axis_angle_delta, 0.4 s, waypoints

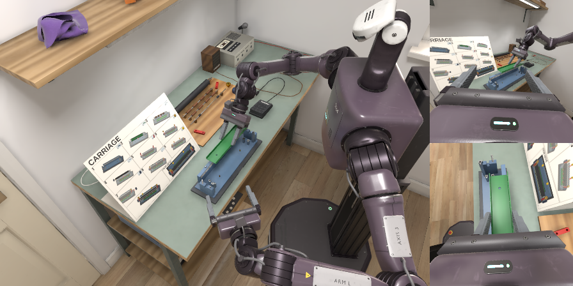R 482 -80 118, 30 55 -78, 88 -47 0, 47. L 443 276 269, 36 -93 -10, -93 -36 1, 110. Base. Camera 384 748 1032, 12 -66 -75, -99 -12 -5

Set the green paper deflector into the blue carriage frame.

right position: -1.2 4.5 -0.5; rotation: -0.19 0.03 0.98 0.5; gripper: 3.7
left position: 0.0 0.1 0.0
base: 0.0 0.0 0.0
